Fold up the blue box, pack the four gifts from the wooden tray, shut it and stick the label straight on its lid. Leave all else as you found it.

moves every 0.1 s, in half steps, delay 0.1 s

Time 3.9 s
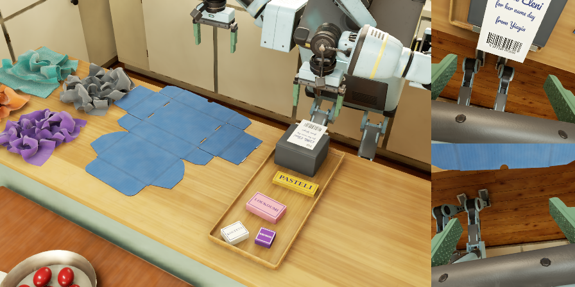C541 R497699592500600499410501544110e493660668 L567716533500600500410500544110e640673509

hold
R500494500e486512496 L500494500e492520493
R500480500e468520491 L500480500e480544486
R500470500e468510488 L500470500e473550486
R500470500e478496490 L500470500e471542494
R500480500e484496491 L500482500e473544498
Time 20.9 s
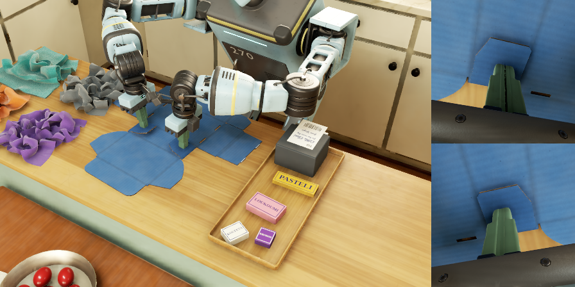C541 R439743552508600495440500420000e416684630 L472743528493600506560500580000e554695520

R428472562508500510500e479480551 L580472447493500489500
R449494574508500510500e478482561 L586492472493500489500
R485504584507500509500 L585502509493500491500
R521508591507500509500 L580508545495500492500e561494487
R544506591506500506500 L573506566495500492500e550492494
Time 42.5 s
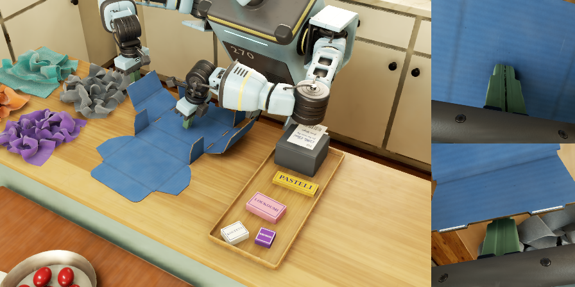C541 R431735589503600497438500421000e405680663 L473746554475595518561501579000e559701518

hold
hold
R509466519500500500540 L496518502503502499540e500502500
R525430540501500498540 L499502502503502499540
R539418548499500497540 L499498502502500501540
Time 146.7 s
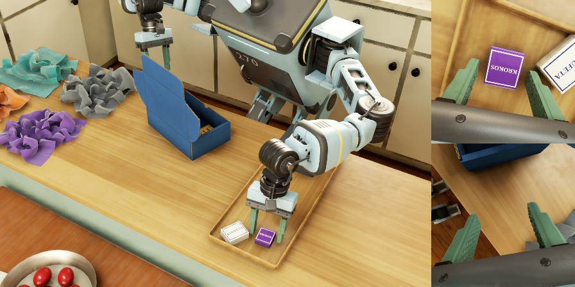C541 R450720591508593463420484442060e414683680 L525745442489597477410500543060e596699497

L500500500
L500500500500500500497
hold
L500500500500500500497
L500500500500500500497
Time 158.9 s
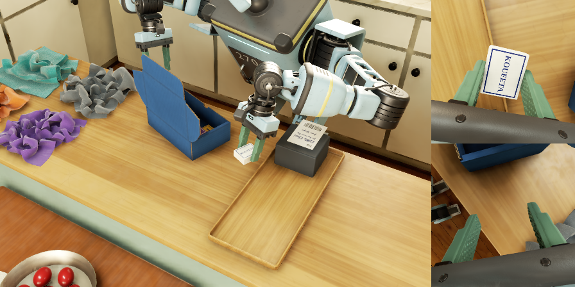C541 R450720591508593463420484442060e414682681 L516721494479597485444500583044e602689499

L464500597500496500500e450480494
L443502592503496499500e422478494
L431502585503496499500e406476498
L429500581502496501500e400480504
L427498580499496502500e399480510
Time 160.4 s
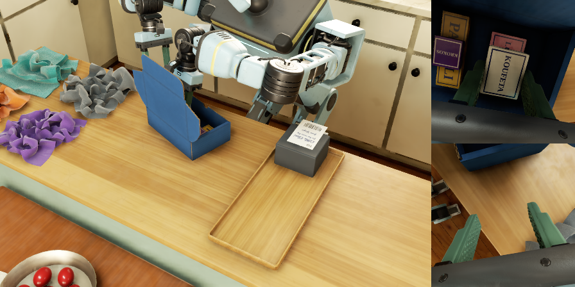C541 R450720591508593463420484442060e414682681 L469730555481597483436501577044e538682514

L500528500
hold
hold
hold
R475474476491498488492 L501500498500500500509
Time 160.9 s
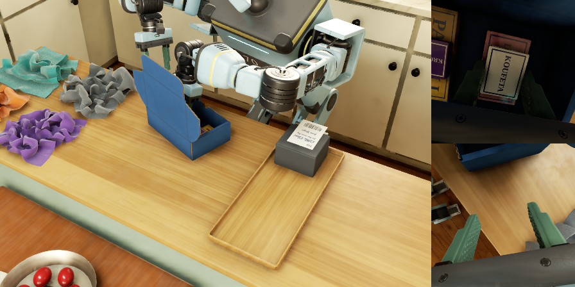C541 R450720591508593463420484442060e414682681 L468740555480597484436500577044e537686514

R447448452482494475500 L501492498
R436440444479492469500 L501456498
R437444442479494469500 L508418495
R436458439476494470500 L534416481
R435476436476494470500 L560438466e564466470
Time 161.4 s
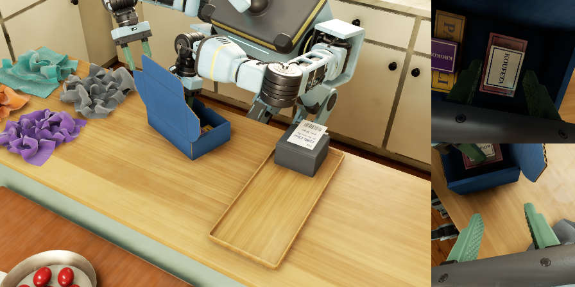C541 R438708580529583451421492440052e413686680 L468731554480597484436500577053e539682514

R435492429478494471500 L567460454501506503500
R446502426479494473500e492528447 L558476453500514507500
R485520424487496483500e496520447 L543484455500524512500
R521534429494500494500e498514448 L531486460502530513500
R525526454498500499500e500508465 L526484460501534514500
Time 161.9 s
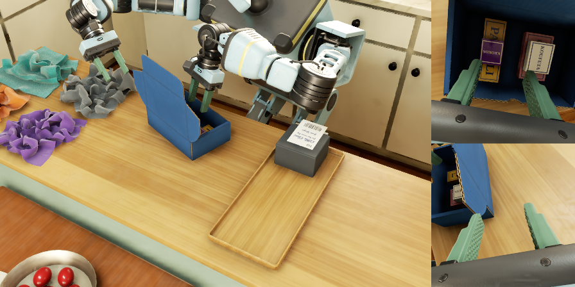C541 R424707561550562440423500436052e411693667 L483720543473595486445497583053e559679504

R509508484 L522484459501534514500
L521484461503534515500
L522484462503534515500
L523484460500534516500
L522482462500534516500
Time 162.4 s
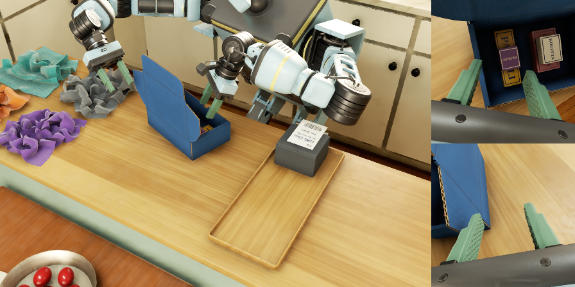C541 R427710555551562440424500436052e411694663 L489716534458591498472489595053e580686498

L522482462503534515500
L522484462503534515500
L523484460501534514500
L524482463501534514500
L521482464502534517500
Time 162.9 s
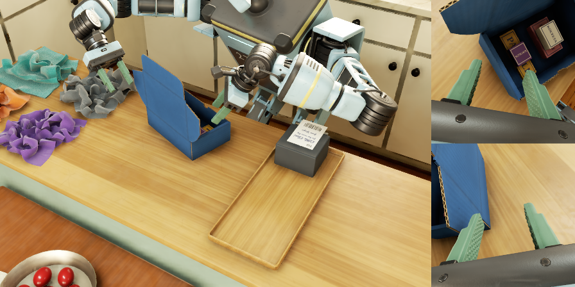C541 R427710555551562440423500436052e411694663 L496711522446583516509487599053e596694498

L514482464502534517500
L505480468501534514500
R500500500 L493478473501534514500e488506497
L478478478500536516500e473504495
L470474480502536517500
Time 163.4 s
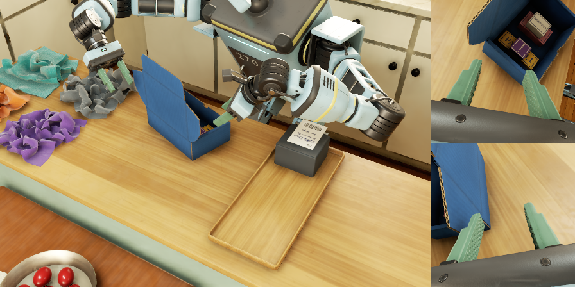C541 R428710555551562440423500436052e411694663 L498705513442574535541489591053e600698498

L465474481503534515500
L461474484501534514500
L462480489500534516500
L462488498500532516500
L453514516501520510500
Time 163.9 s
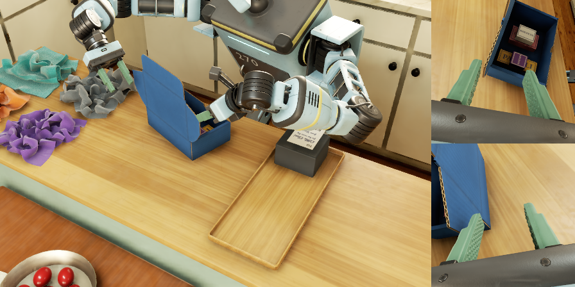C541 R427710555551562440423500436052e411694663 L489698508447565555570497572053e584699497

L443536538501510505500e459516503
L441554553e472524504
L450556557e475526504
L470538538e485518503
L490514513
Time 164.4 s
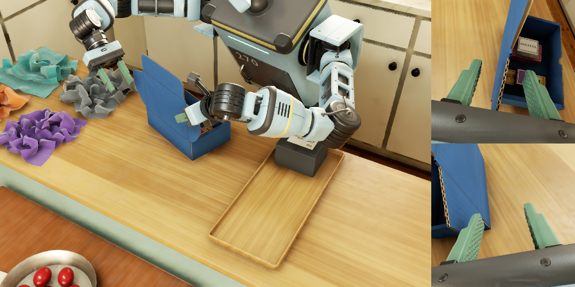C541 R427710555551562440423500436052e411694663 L475708518450561561577500564053e573704498

hold
hold
hold
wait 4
R501498503 L500500500500500500460
R501498503500502500500 L501500498500502500460
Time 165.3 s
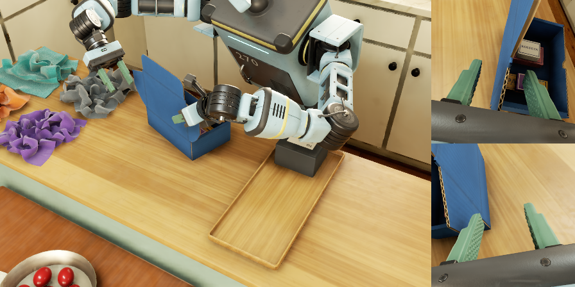C541 R428710555551562440423500436052e411694663 L474709520449561561577500564053e573705498

R502500501 L501498498500502500460
R502500501 L500500500500500500465
R505500503 L500506500
R511500509 L500510500
R524502519 L498512499
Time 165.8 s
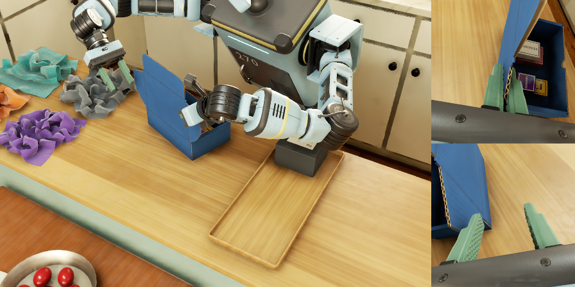C541 R428710556550562439423500436052e411694664 L474709520450561561577500564003e572705498

R535502523
R548502521
R557502513
R561504494e500492500
R561506476e501488479
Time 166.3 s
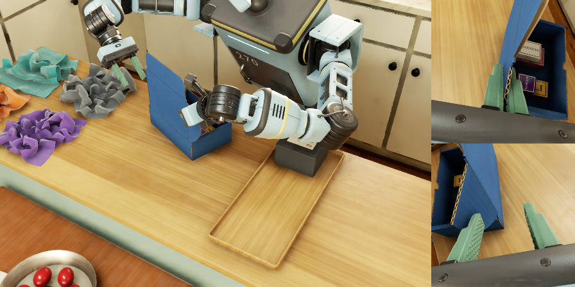C541 R438710561550562439423500437052e411694670 L474709520451561562578500562003e572705498

R557506459e501490459
R550506451e502492450
R529502463e502492464
R509500484
hold
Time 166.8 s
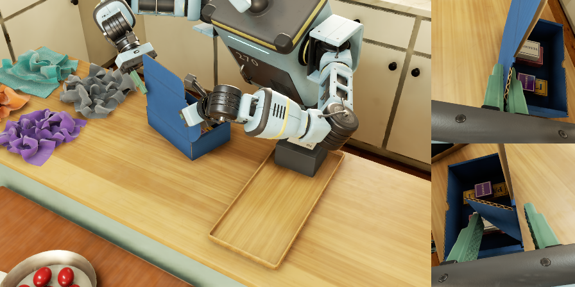C541 R452711553550562440423500436052e411691661 L474709520449561561577500564003e572705498

hold
hold
hold
R498500496
hold
hold
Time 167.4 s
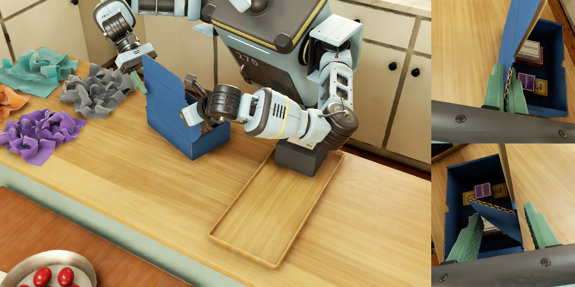C541 R452711552550562439423500436052e411691661 L474709520449561561577500564002e572705498

hold
R499502497500500500460 L500512500500500500540
R499502497500500500460 L500512500500500500540
R501500498500500500460 L498504499500500500540
R500500500500500500490
R502500501500500500490
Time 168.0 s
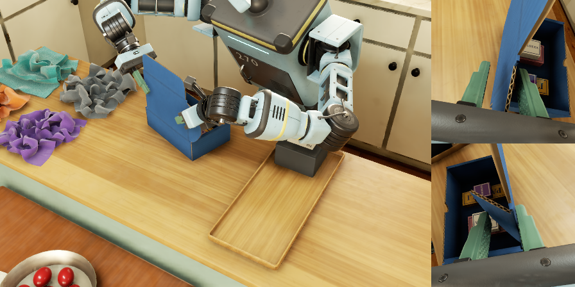C541 R451711552550562439423500436025e411691660 L474711520450562561577500564041e573706498

R500500500500500500478
L500500500
hold
hold
hold
R499502497
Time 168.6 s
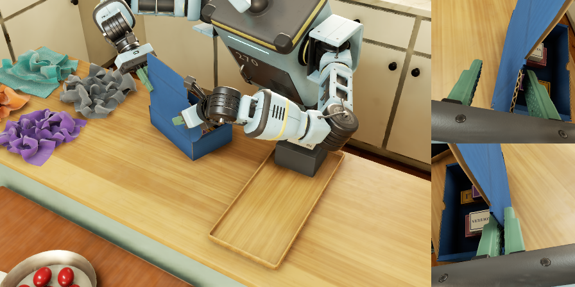C541 R451711552550562439423500436005e411691660 L474711520450562561577500564052e573705498

R492506493
R488508488 L512486488
R487512487500498500500 L528464468
R488514488 L539448453
L544442449500498500500
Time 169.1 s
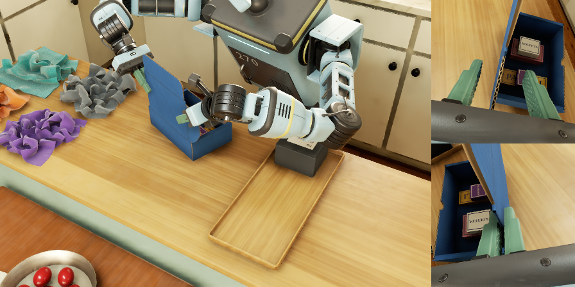C541 R450711551552561440424501435006e411692659 L477707517450562561577500564052e574704497

L527452446e507468500
L496464440
L470492445
L457524458
L461554475
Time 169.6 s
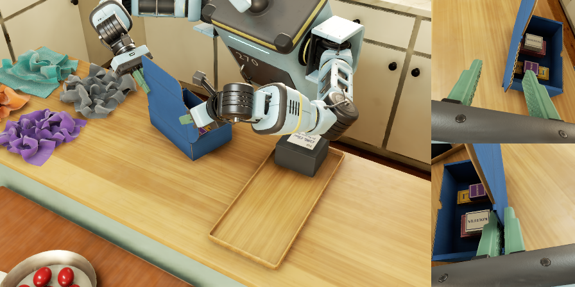C541 R449711550552561440424501435006e411693658 L479697501449562560576500565052e571697498

L475576495
L497576512e522538494
L519576530e553538489
L531532546e569526490
L536504554
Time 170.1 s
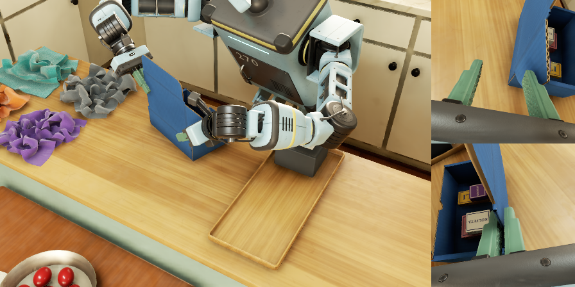C541 R449711550553560440425501434006e411693658 L478710504449561561576499565051e571704498

L518502560
L498504562
L480506562
L464504560
L465500547
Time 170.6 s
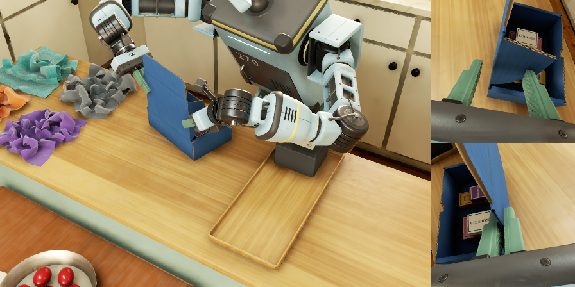C541 R449711550552561440425500434005e411693658 L479712520449562560576500565052e579707497

L480500523
hold
hold
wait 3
L498502496
hold
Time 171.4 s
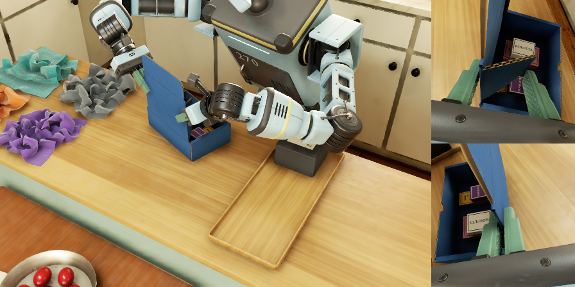C541 R449711550552560439424500435005e411693658 L476712524449562560576500565052e575707497

hold
hold
R499512497503502502540 L497500501500500500460
R499512497503502502540 L497500501500500500460
R499512497503500502540 L498500499500500500460
R498502499499500502540 L500502500500500500490
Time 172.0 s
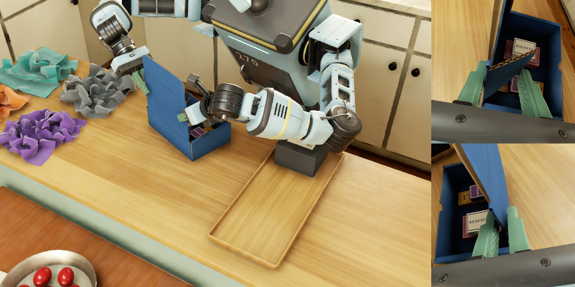C541 R449712550552561440424501435019e411693658 L475712524449562560576500564032e575707498

R500500500 L501500503500500500491e503494499
L499500502500500500485
L500500500
hold
R490484513 L498502496
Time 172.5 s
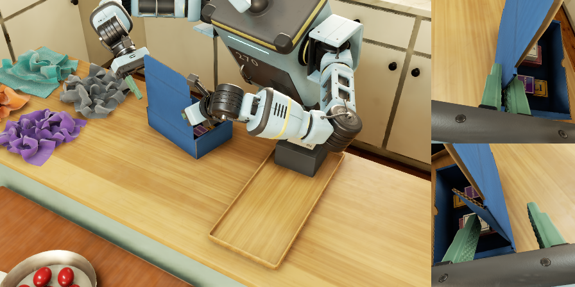C541 R449712550551561440424500435060e411693658 L475712524449562560576500564006e575706497

R471456537500504500500 L492504490500502500500
R452434542503506502500e502470536 L488508486500504500500
R442432524509504505500e506460510 L486510485
R441436493514502511500 L489512487498502499500
R442444461520500517500 L494512490
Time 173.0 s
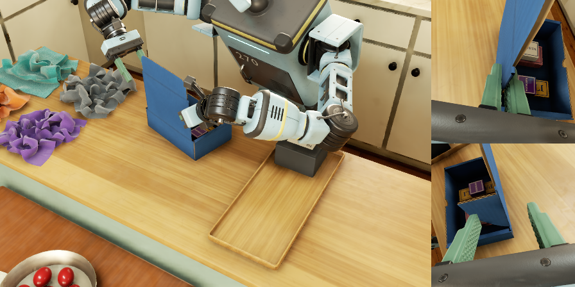C541 R442702556549563439422500437059e411687663 L474712522450561562578500563006e572707498

R468452437522500518500
R510462424522500518500
R541468422520500517500e553438394
R556472421519500516500e564442396
R556474424519502516500e574450398
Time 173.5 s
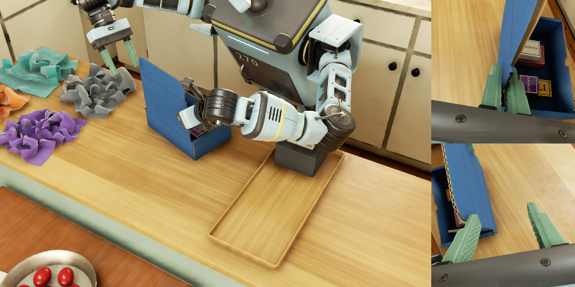C541 R437688541538580454422500437059e420672638 L472712521451561562578500562006e571706498

R556474424519502516500e590456395
R571482419513500513500
R570486428508502510500
R569492457504502505500
R560500501
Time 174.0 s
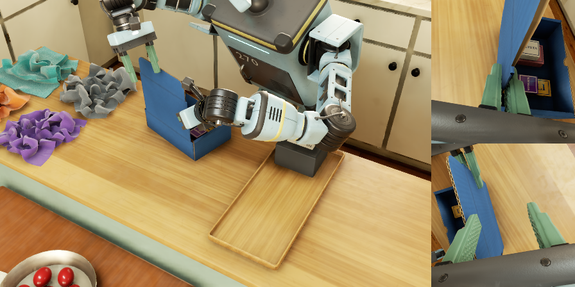C541 R454681522528590466422501437059e444662611 L473712521451561562578500562006e571706498

R550512529e468486539
R542526534500500500500e462494540
R538542527e466506531
R529560517e468516523
R517570510
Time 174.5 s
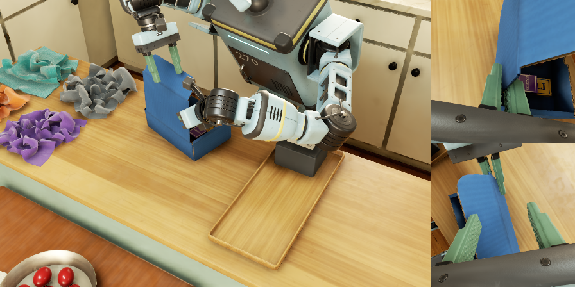C541 R467685527526591467422499438059e440661617 L473712521451561562579501561006e571706498

R506570501
R499554497 L498510496
R498530496
hold
hold
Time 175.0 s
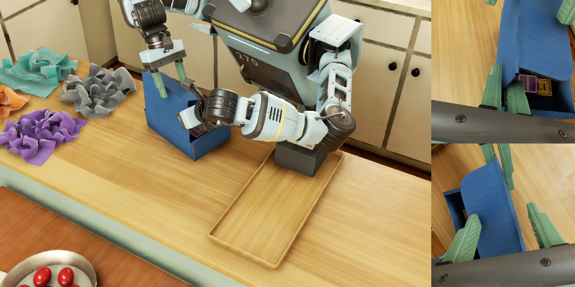C541 R469698529526591467422500438059e434666619 L473712521451561562579500562006e571706498

L498510496498498499540
L498510496498498499540
L498508496498498499540
L498502499500500500540
L500500500500500500540
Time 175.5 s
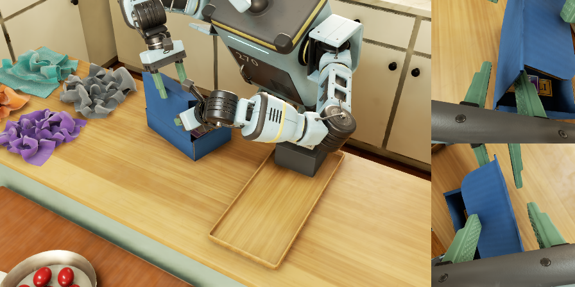C541 R469698529526591467422500438060e434666619 L473713521451561562578500562030e571707498

L500500500500500500538
hold
hold
L503498495
L525478473500496500500
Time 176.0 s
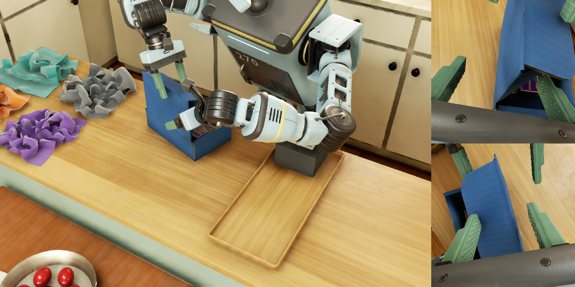C541 R470698529526591467422500438060e434666619 L473713521451561562578500562090e571707498

L551458453498492499500
L566464455496490495500e553474492
L567486472492492490500e559480495
L563520500481496484500e550486497
L555548525475500479500e542490499
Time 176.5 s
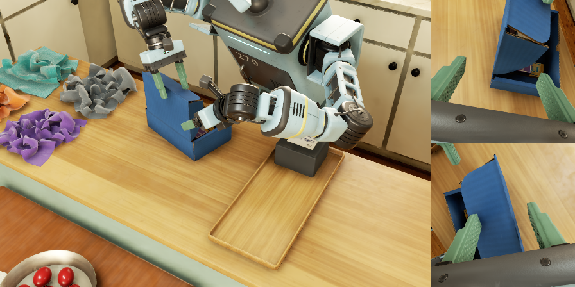C541 R470698529526591467422500438060e434666619 L486707512449565556574500567090e582703497

L542562539475500476500
L529564541473500475500
L505566542473500475500
R501506498 L485566542475500476500
R518516508495494504500 L485560526484502484500
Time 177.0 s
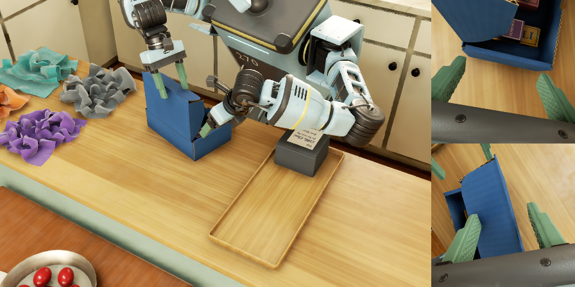C541 R470698529526591467422500438060e434666619 L495721520464584539574501567090e587701497

R536526521493492508500e489494519 L495548509
R543538530491498511500e486488527 L503528499
R543548533488504512500e487486530 L504520498500500500500
R536558530487508513500
R530562524489508514500
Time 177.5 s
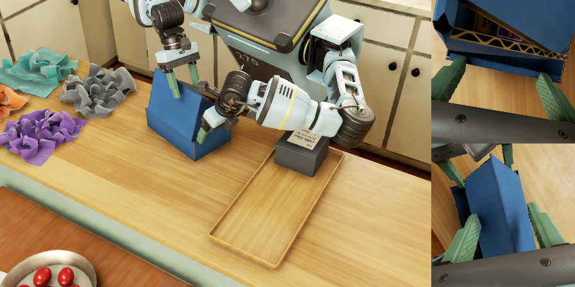C541 R479704536521590462423491437060e432663625 L493730525471590532574500567089e583702497

R520564517489508514500
R514562511488508512500
R508558507489506510500e504494500
R505550503493504508500
R506536497499502502500
